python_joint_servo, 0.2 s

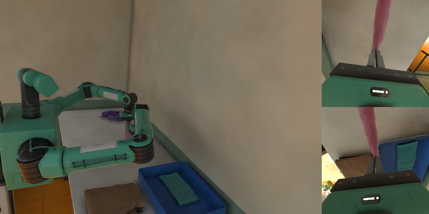R joints 101 18 -90 91 -79 93 -17, 582 -11 244, 0 1 -100, 100 1 0, 4. L joints 104 42 -94 101 102 -94 -32, 582 194 245, -1 0 -100, -100 1 1, 4. Torso joints 593. Base. Camera 132 -1117 889, 43 84 -32, 90 -42 11
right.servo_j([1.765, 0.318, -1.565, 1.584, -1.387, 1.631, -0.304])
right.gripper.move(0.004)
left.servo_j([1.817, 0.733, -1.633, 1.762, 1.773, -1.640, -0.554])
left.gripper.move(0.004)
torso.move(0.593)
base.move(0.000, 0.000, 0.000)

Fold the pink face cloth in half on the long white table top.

right.servo_j([1.766, 0.318, -1.565, 1.585, -1.387, 1.631, -0.302])
right.gripper.move(0.000)
left.servo_j([1.817, 0.732, -1.633, 1.762, 1.774, -1.640, -0.555])
left.gripper.move(0.000)
